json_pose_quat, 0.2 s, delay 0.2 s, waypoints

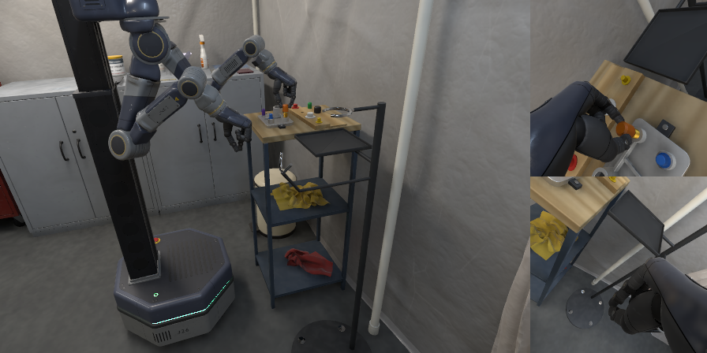R 287 -312 873, 0 0 -100, 100 0 0, 0, tips 14 38 123, 19 49 125, 6 44 68, -10 41 61, -21 40 55. L 524 -88 926, 0 0 -100, -89 46 0, 8, tips 15 -30 124, 16 -60 125, 7 -45 63, -10 -43 56, -22 -41 51. Base. Camera 102 -1210 1231, 25 86 -45, 95 -30 -4
{"right": {"position": [0.287, -0.312, 0.873], "rotation": [0.000, -0.707, -0.707, -0.002], "gripper": 0.000, "thumb": [0.014, 0.038, 0.123], "index": [0.019, 0.049, 0.125], "middle": [0.006, 0.044, 0.068], "ring": [-0.010, 0.041, 0.061], "little": [-0.021, 0.040, 0.055]}, "left": {"position": [0.524, -0.088, 0.926], "rotation": [0.002, -0.519, 0.854, 0.000], "gripper": 0.008, "thumb": [0.015, -0.030, 0.124], "index": [0.016, -0.060, 0.125], "middle": [0.007, -0.045, 0.063], "ring": [-0.010, -0.043, 0.056], "little": [-0.022, -0.041, 0.051]}, "base": [0.000, 0.000, 0.000]}

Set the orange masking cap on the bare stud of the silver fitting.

{"right": {"rotation": [-0.001, -0.707, -0.707, -0.003], "thumb": [0.014, 0.041, 0.123], "index": [0.018, 0.050, 0.125], "ring": [-0.010, 0.040, 0.061]}, "left": {"position": [0.523, -0.088, 0.915], "gripper": 0.000, "thumb": [0.017, -0.047, 0.118], "index": [0.018, -0.042, 0.119], "ring": [-0.011, -0.043, 0.056], "little": [-0.021, -0.041, 0.051]}}
